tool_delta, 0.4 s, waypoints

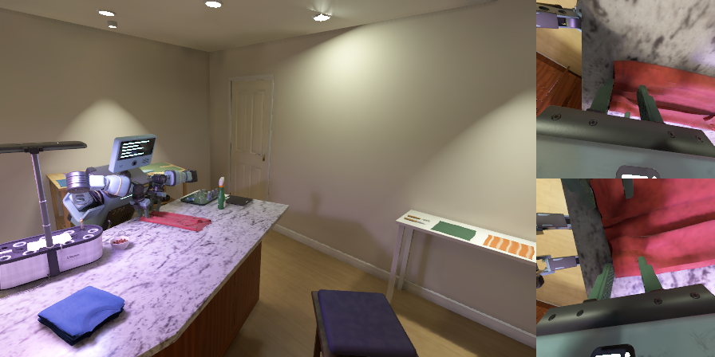R -752 694 1604, 6 96 26, 97 0 -24, 40. L -728 690 1703, -8 94 -34, 97 0 -23, 40. Base. Camera 727, 1 25 97, 100 -5 0

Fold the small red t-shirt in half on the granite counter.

R496503511 L504504512 B500500500
